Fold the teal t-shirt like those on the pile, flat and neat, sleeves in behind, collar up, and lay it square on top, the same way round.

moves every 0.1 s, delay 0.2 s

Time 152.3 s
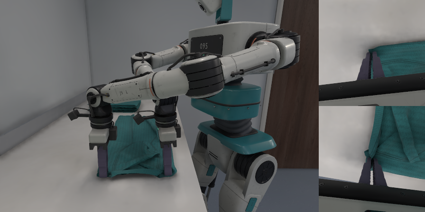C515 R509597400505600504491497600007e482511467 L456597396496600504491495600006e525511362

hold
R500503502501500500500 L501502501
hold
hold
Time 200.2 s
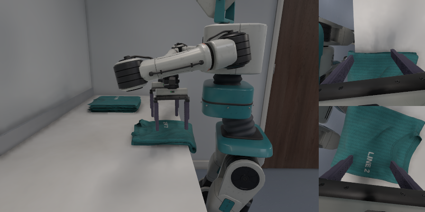C515 R508579498503598483401500484114e530497580 L516579451503598483401500484114e483514394

B478499573
B477498576
B476498578
L500500500 B476498578
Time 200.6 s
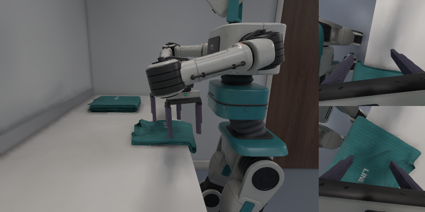C515 R511579480507598484407500463114e515498564 L529579436507598484407500463114e509514373

B477498577
B478498575
L500500500 B479499571
B480499566
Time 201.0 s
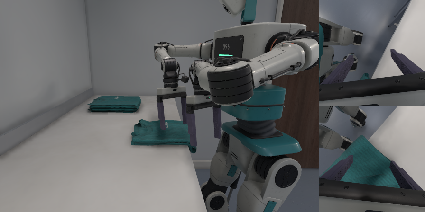C515 R520579461510599486419500442114e503498544 L548579423510598486419500442114e544514357

B482499561
B484499555
B486499547
B488500538
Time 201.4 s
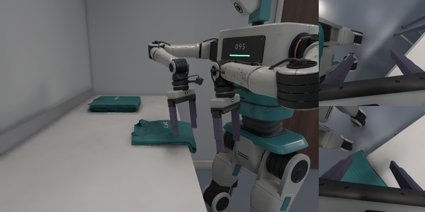C515 R530579447513599489433500426114e496498524 L566579415513598488433500426114e575514350

B491500529
R499500501 B494500519
R499500501 L499500501 B497500509
R499500501500501500500 B497500499
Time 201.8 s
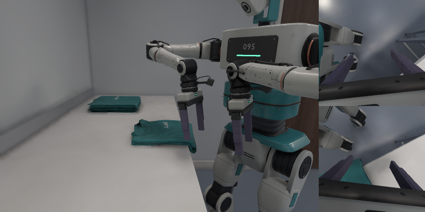C515 R538579440514599490443500418114e495497512 L577579413514598490442500418114e595514349

B492500487
L500500500 B483501473
B474501461
B467501450
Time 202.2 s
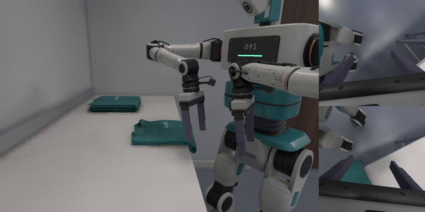C515 R539579441514599490442500419114e496497514 L578579414515598490442500418114e596514351

L500500501 B462502441
R500500501 B458503435
B455503430
B453503428
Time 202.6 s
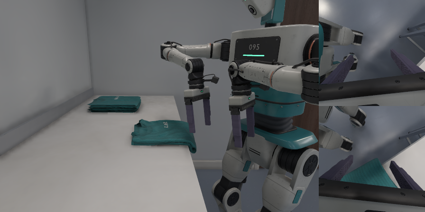C515 R546579457513599488432500427114e517497538 L582579425513598488432500426114e591514362

B453503428
B455503430
B459503435
B464502443
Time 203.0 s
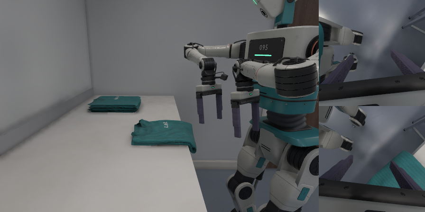C515 R564579483510598486418500443114e553497569 L591579443510598486418500443114e586514380

B469501453
B476501463
R500500499 B484501475
B493500488
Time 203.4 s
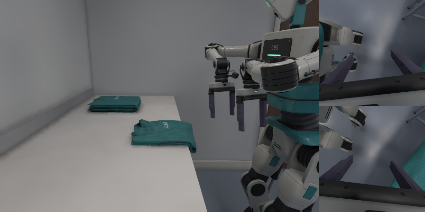C515 R583579501507598484408500460114e587497587 L603579457507598484409500460114e585514395

L499500499
hold
hold
hold
